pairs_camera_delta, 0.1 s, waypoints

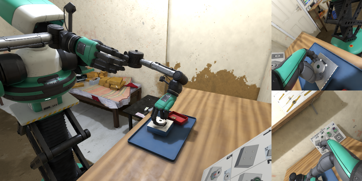R -54 -116 538, 88 17 44, 34 42 -84, 96, tips 15 -12 123, 21 106 124, 4 106 125, -13 107 122, -28 104 102. L 120 143 798, 2 92 39, 81 -25 54, 44, tips 15 -16 125, 24 -75 126, 6 -75 126, -10 -43 56, -22 -42 51. Base. Camera 502, -3 -92 -39

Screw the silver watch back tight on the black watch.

R: position x=+0 y=+0 z=+0 | L: position x=+1 y=-1 z=+1 rotation rx=+0.0 ry=-1.2 rz=-1.0 grip=+2 thumb thumb_x=+0 thumb_y=+0 thumb_z=+0 index index_x=+0 index_y=-2 index_z=+0 middle middle_x=+0 middle_y=-2 middle_z=+0 ring ring_x=+0 ring_y=+1 ring_z=+0 little little_x=+1 little_y=+0 little_z=+0 | base forward=+0 left=+0 turn_left=+0.0
